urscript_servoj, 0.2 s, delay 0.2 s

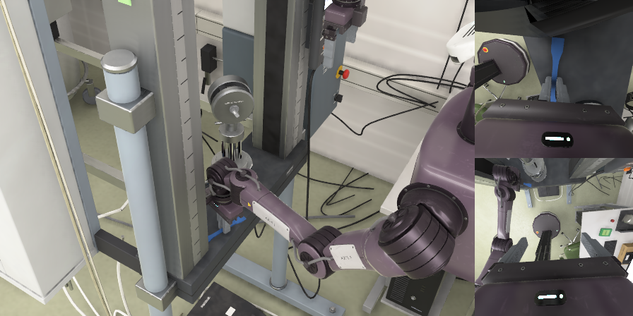R joints 170 19 -138 98 -84 69 138, 409 -173 537, 0 0 -100, 0 -100 0, 110. L joints 35 -12 -16 51 8 -87 83, 596 40 12, 0 0 -100, 95 -32 0, 10. Torso joints 945. Camera -16 927 1287, 39 -61 -69, -84 -54 0
servoj([2.9604, 0.3382, -2.4026, 1.7023, -1.4671, 1.1968, 2.4065]) # right
rq_move(0) # right
servoj([0.6079, -0.2138, -0.2857, 0.8906, 0.1428, -1.5271, 1.4560]) # left
rq_move(232) # left
set_torso([0.945])

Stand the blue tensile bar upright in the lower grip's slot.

servoj([2.9622, 0.3395, -2.4023, 1.7044, -1.4681, 1.1969, 2.4068]) # right
servoj([0.5978, -0.2068, -0.3106, 0.9484, 0.1513, -1.5668, 1.4546]) # left
rq_move(255) # left
